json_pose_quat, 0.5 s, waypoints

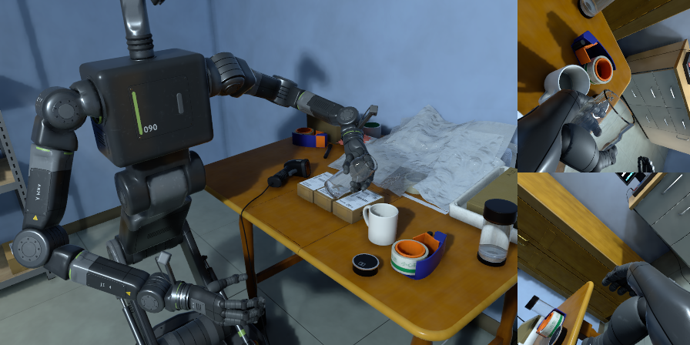R 417 1 70, 20 98 -4, 98 -20 0, 81, tips 15 -1 124, 21 95 125, 4 94 125, -13 95 122, -28 96 107. L 348 399 198, 35 -93 -14, -64 -34 69, 34, tips 15 -26 122, 21 -90 128, 4 -61 125, -12 -75 122, -28 -81 109. Camera 1086 -403 725, -75 51 -42, 58 81 -7
{"right": {"position": [0.417, 0.001, 0.070], "rotation": [0.436, -0.560, -0.455, -0.537], "gripper": 0.081, "thumb": [0.015, -0.001, 0.124], "index": [0.021, 0.095, 0.125], "middle": [0.004, 0.094, 0.125], "ring": [-0.013, 0.095, 0.122], "little": [-0.028, 0.096, 0.107]}, "left": {"position": [0.348, 0.399, 0.198], "rotation": [0.548, 0.737, -0.166, 0.359], "gripper": 0.034, "thumb": [0.015, -0.026, 0.122], "index": [0.021, -0.090, 0.128], "middle": [0.004, -0.061, 0.125], "ring": [-0.012, -0.075, 0.122], "little": [-0.028, -0.081, 0.109]}}

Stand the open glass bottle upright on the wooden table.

{"right": {"position": [0.417, 0.000, 0.070], "rotation": [0.437, -0.561, -0.455, -0.536], "gripper": 0.080, "index": [0.021, 0.094, 0.125], "little": [-0.027, 0.096, 0.107]}, "left": {"position": [0.342, 0.378, 0.204], "rotation": [0.428, 0.727, -0.233, 0.484], "gripper": 0.019, "thumb": [0.015, -0.052, 0.115], "index": [0.020, -0.083, 0.128], "middle": [0.005, -0.048, 0.120], "ring": [-0.012, -0.073, 0.121], "little": [-0.028, -0.077, 0.109]}}
